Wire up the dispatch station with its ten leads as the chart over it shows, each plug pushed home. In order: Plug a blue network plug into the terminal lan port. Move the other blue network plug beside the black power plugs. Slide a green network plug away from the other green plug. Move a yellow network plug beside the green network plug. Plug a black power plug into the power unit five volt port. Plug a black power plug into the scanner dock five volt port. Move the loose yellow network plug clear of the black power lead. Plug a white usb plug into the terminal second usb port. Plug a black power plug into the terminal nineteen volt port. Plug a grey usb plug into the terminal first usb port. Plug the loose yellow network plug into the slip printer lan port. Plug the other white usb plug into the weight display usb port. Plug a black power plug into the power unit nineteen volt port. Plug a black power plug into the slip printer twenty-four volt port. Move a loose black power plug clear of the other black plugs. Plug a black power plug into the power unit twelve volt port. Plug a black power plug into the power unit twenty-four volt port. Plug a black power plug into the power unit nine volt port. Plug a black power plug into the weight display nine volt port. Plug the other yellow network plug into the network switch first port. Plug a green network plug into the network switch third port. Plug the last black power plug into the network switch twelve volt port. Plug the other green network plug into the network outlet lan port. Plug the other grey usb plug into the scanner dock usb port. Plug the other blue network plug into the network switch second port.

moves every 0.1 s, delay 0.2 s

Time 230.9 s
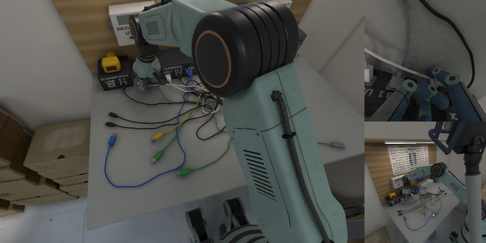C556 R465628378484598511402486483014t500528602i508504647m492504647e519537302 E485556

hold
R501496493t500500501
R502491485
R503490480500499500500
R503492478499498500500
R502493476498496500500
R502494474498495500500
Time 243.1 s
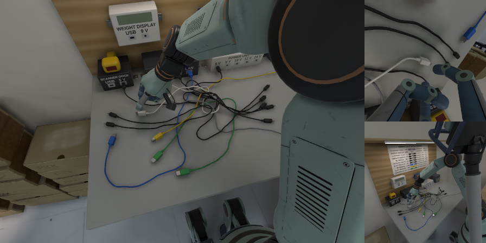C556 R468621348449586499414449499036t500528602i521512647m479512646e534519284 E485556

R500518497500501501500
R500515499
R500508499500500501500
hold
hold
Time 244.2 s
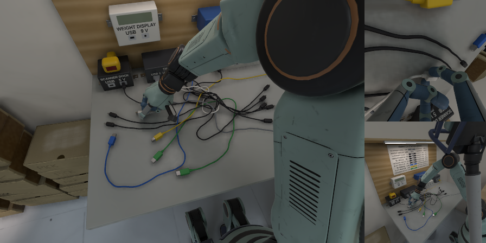C556 R468630346446584500416446500020t500528603i511506644m488506644e533521287 E485556

Ri480494487m519494489
Rm519496489
Ri480497488m519498489
Rt500500498
Rt500500499
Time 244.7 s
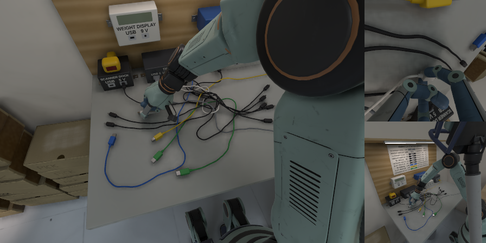C556 R468630346446584500416446500017t500528603i510500642m489501643e533521287 E485556

hold
hold
hold
hold
hold
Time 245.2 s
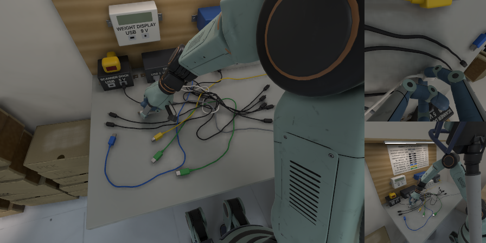C556 R468630346446584500416446500017t500528602i510500643m489501642e533521287 E485556

hold
hold
hold
hold
hold
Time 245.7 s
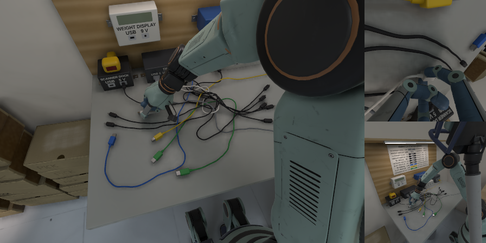C556 R468630346446584500416446500017t500528602i510500643m489501642e533521287 E485556

hold
hold
hold
hold
hold
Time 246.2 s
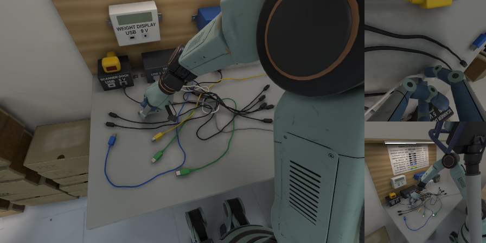C556 R468630346446584500416446500017t500528602i510500643m489501642e533521287 E485556

hold
hold
hold
hold
hold
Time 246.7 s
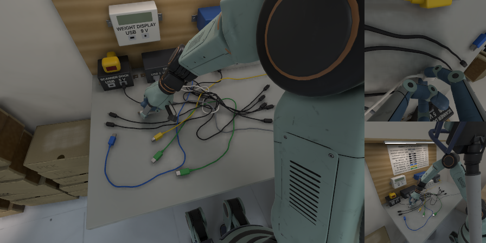C556 R468630346446584500416446500017t500528602i510500643m489501642e533521287 E485556

hold
hold
hold
hold
hold
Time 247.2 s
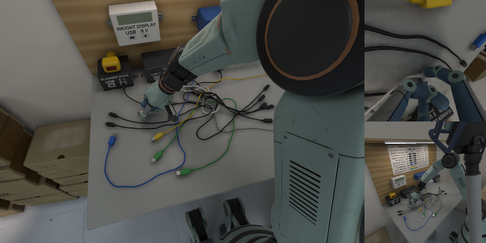C556 R468630346446584500416446500017t500528602i510500643m489501642e533521287 E485556

hold
hold
hold
R500489501
R500477501499502499500
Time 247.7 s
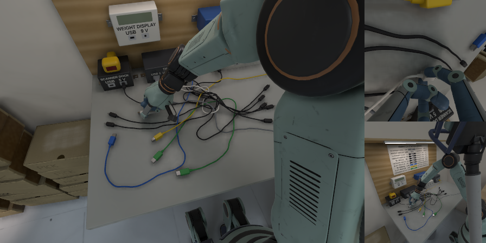C556 R468630346446584500416446500017t500528602i510500643m489501642e533521287 E485556

R499469504498510499500
R499467508496517500500
R499470511495522501500
R498473512494525502500
R497475512494525502500
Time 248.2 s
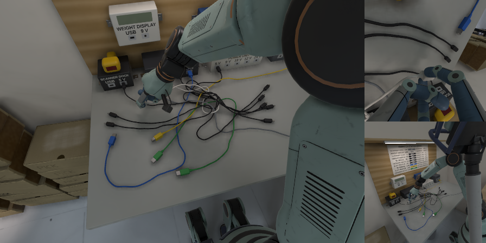C556 R468616349447584506417447517017t500528602i510500642m489501642e536517281 E485556

R498475512494525503500
R499477513494525506500
R500479514493524510500
R501483516491522514500
R502487516489520517500
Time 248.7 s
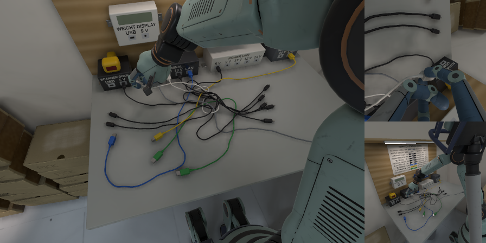C556 R467603356446582521440445559017t500528602i510500642m489501642e538514275 E485556

R503490517488518520500
R503492517488516521500
R504492518487516521500
R504492517486514521500
R503493518485512522500
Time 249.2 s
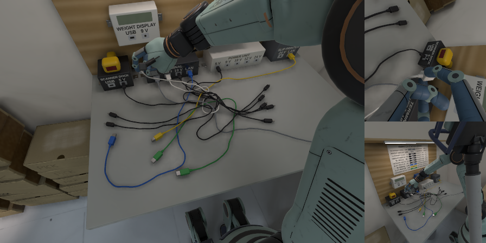C556 R468597364431568526480448583017t500528602i510500642m489501642e540514276 E485556

R503494518486511523500
R502498518489509522500
R502501517491507521500
R501503517493505522500
R501504517494504522500
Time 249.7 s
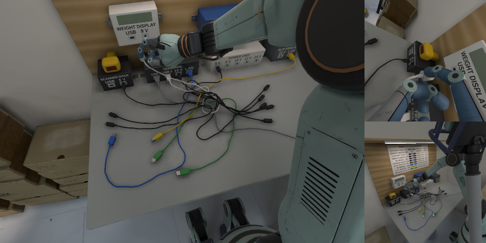C556 R469593375414541529519474595017t500528602i510500642m489501642e540518285 E485556

R501504517494503522500
R501505517494502522500
R501505514495501519500
R500503510496500514500
R500502505
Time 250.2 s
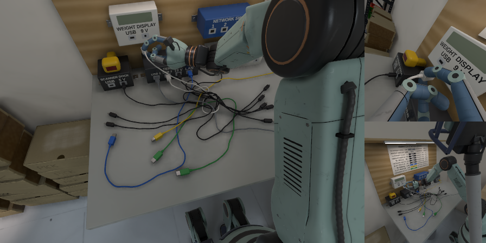C556 R469594384405508532531496595017t500528602i510500642m489501642e539528300 E485556

hold
R500500500500501501500
hold
hold
hold
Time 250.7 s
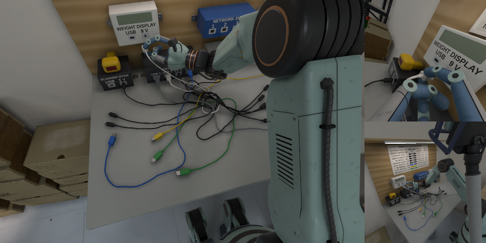C556 R469594386405500532532502595017t500528602i510500642m489501642e539533305 E485556

hold
R492496499500501500500
R485492498499502500500
R480489498498503499500
R480489499498504499500
R484492504499503500500
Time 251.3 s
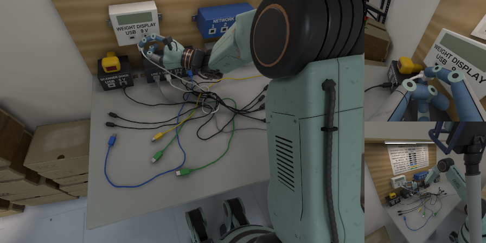C556 R465592386406501534534503594017t500528602i510500642m489501642e538532303 E485556

R491497508
R496499507500501500500
hold
hold
hold
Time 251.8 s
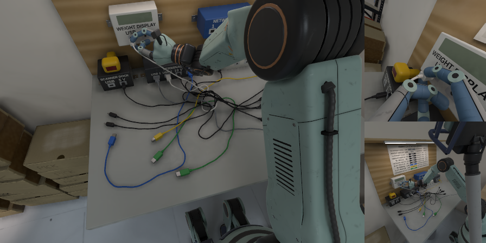C556 R459590388407502537537504593017t500528602i510500642m489501642e535531301 E485556

hold
hold
hold
hold
hold
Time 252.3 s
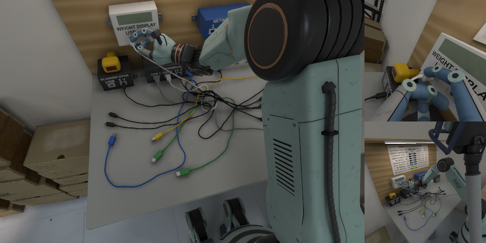C556 R459589388407502537537504593017t500528602i510500642m489501642e535531301 E485556

hold
R500500500499503501500
R500501501498505502500
hold
R499500502
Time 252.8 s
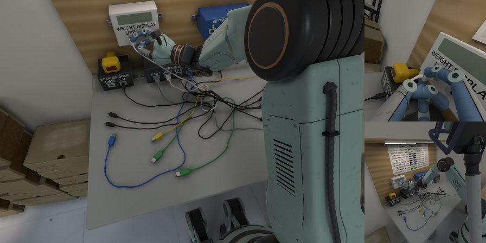C556 R459590388408501540540505592017t500528602i510500642m489501642e535530301 E485556

R499500503
R498500503
R499500504
R499500504
R498500504
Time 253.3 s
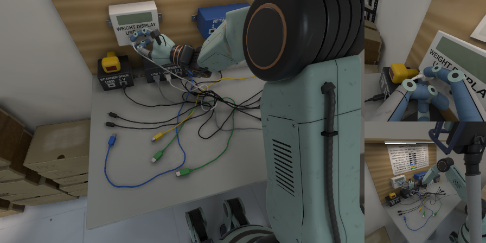C556 R459590389409501541541506591017t500528602i511499642m490500642e534531301 E485556

R498500505
hold
hold
hold
hold
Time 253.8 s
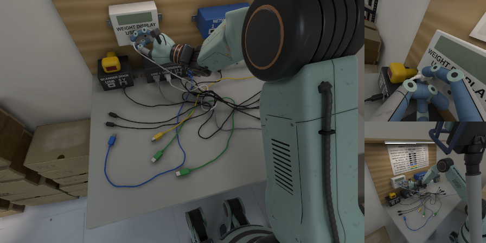C556 R459590390409501541541506591017t500528602i510496641m489498641e534531302 E485556

hold
R498500500
R499500498499501500500
R499499496497502502500
R500499495495504504500
R500499496496503503500
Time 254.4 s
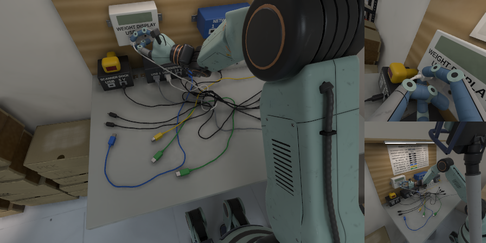C556 R459590390409501542542506591017t500528602i511497641m490499641e534531301 E485556

hold
hold
hold
hold
hold
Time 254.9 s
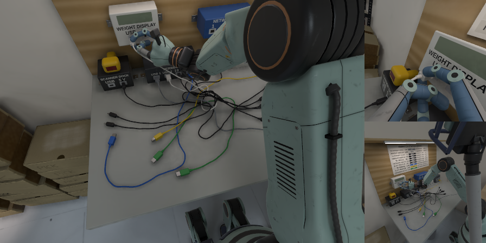C556 R459589388411500545545513589017t500528602i510497641m490500642e534529300 E485556

R501500501
R501501502
hold
R499500502
R499500503
R499500503
R499500503
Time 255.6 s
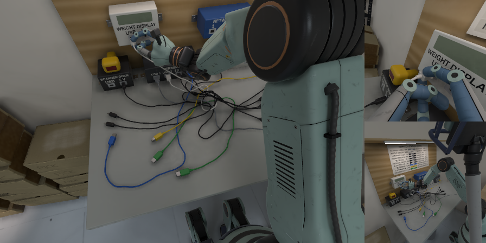C556 R459590389411500545545513589017t500528602i510497641m490500642e534530300 E485556

R499500503
R499500504
R499500504
hold
hold
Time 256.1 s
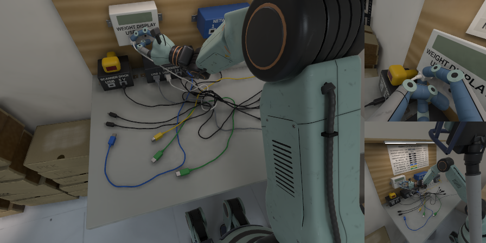C556 R459590390411500545544513589017t500528602i510497641m489499641e534530301 E485556

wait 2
R499500504
R499500505
R498500505
R496500504
R497500505
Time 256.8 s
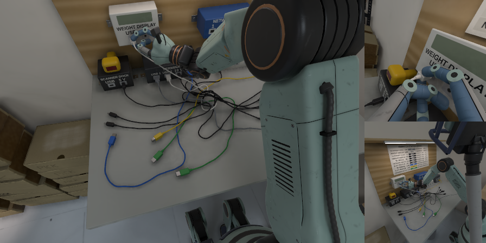C556 R459590391411500545544513589017t500528602i510496640m489498641e534531302 E485556

R499501506
R498501505
R496500504
R496500505
R498500505
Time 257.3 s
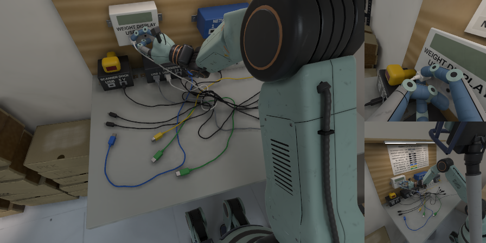C556 R459590392411500545544513589018t500528602i510494640m489497640e534531302 E485556

R498500505
hold
hold
R495500504
R494500504
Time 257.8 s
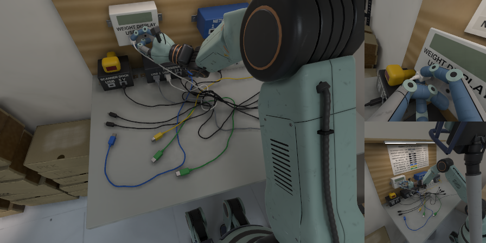C556 R459590392411500545544513589018t500528602i510493639m489496640e534532302 E485556

R496500505
R498500507
R497500507
R495500506
R496500506
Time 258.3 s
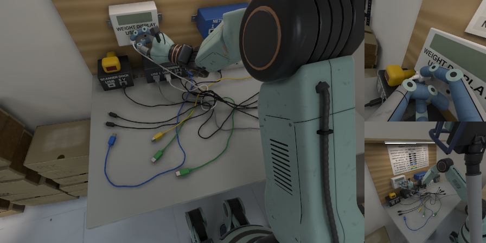C556 R459590393411500545544513589019t500528602i510493639m489495640e534532303 E485556

R498500506
R497501505
R497500504
hold
hold
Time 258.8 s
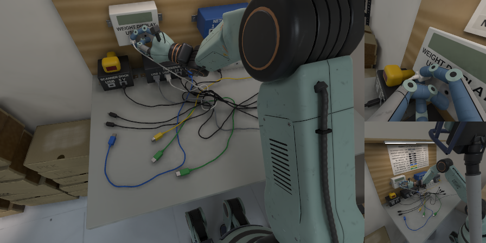C556 R459590393411500545544513589019t500528602i510493639m489495640e534532303 E485556

R498501501
R499501498
R499500496
R500500496
R500500497
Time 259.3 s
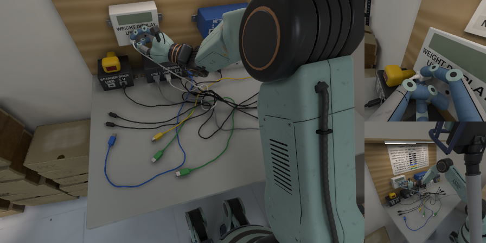C556 R459590393411500545545513589018t500528602i510494640m489496640e534532302 E485556

hold
hold
hold
Ri510506499m490506499
hold
Ri510505498m490505498
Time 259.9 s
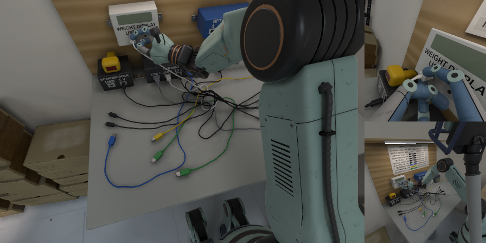C556 R459590391411500545545513589017t500528602i510498641m490501642e534531301 E485556

Rt500500501i513509502m488508501
Ri506508505m494506504
Ri501507505m499505505
Ri497504504m502502504
Rm503501502
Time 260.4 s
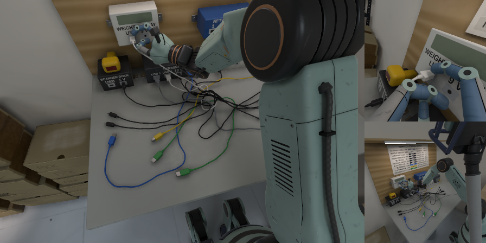C556 R459590391411500545545513589035t500528602i523506641m477509641e534531301 E485556

Ri496503503m502500501
Ri496504503
Ri496505503
Ri498507501
R501501501i500508500
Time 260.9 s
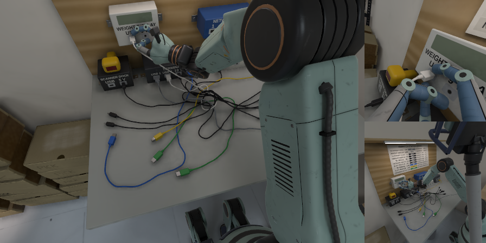C556 R459589391411500545545512589035t500528602i521510647m478512646e534531301 E485556

R510500502i503509498
R519498503500499499500i506508497
R522493502501498496500i509506497
R520489501503497492500i510501498
R516485498505495488500i505496501
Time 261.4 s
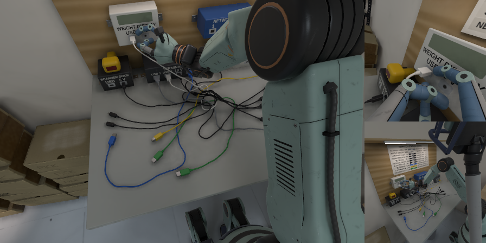C556 R463589391410500545544512589036t500528603i520516645m478512646e536530301 E485556

R513482497506492485500i498495502
R512481497507491484500i494496503
R512483497507491484500
R518484493507492482500
R526486488507493478500i498499500
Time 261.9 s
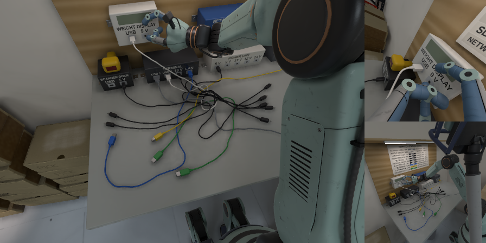C556 R471581390408516535535494594039t500528603i525514646m478512646e541525295 E485556

R537489482508497473500
R544493477508500469500
R546496475506501468500
R548499476505502467500
R552504480501504469500
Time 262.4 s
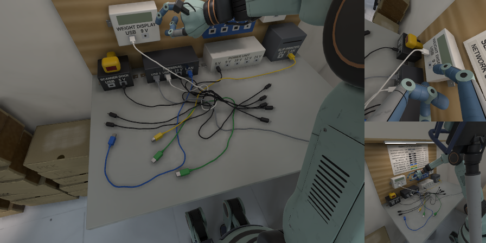C556 R486576384417546531520472594036t500528602i522512647m478512646e545515280 E485556

R554509485497508472500
R553516491494513476500
R554520494494517479500
R553522496494520481500
R554524496495521482500
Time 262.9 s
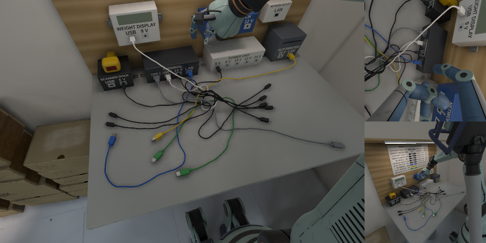C556 R518579374459583539510462592036t500528602i522512647m478512646e547509264 E485556

R553525498497521483500
R553527499498521484500
R551530500499520486500
R549532502501519489500
R548535505502518491500
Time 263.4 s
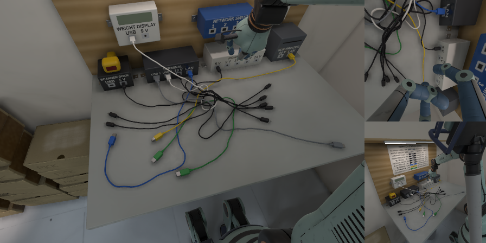C556 R548592372501592540532461587036t500528603i522512647m478512646e547509264 E485556

R545537506502517493500
R541538507503516495500
R537536507503514497500
R530529506502511498500
R520520504502507498500
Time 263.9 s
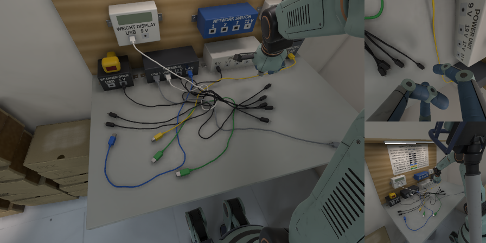C556 R574610375527588539551453572036t500528603i522512647m478512646e549513275 E485556

R510511502501504499500
hold
hold
hold
R500506501500505500500
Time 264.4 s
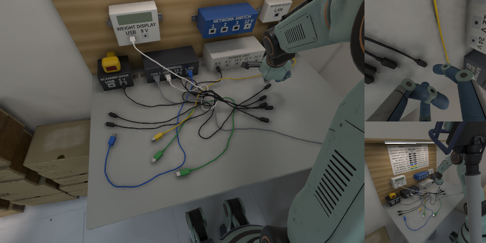C556 R583619377533587537558450564036t500528602i522512647m478512646e550516282 E485556

R500512502499509501500
R500517503499512501500
R501519503499512500500
R501519502499508500500
R500517500
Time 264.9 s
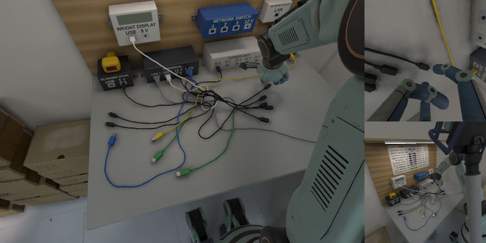C556 R583623378536587532566451557036t500528602i522512647m478512646e550518287 E485556

R500511500
hold
R500500500
hold
Ri492496500m509495501
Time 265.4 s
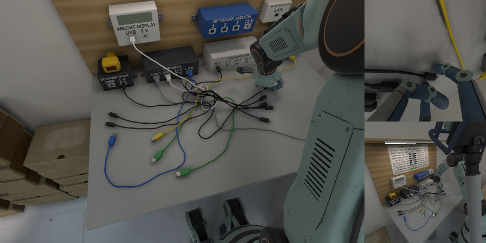C556 R584630378538588529570452553036t500528603i522512647m478512646e551521292 E485556

Ri484491495m515492496
Ri483491494m516491495
Ri482490491m518490491
Ri482491490m518491490
Ri481493490m518493490
hold
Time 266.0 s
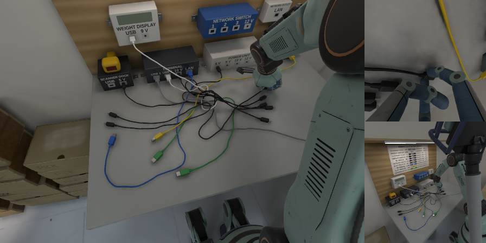C556 R584630378538588529570452553020t500528603i512505645m488505645e551521292 E485556

Ri482497491m518496491
Rt500500499i482497490
hold
hold
hold
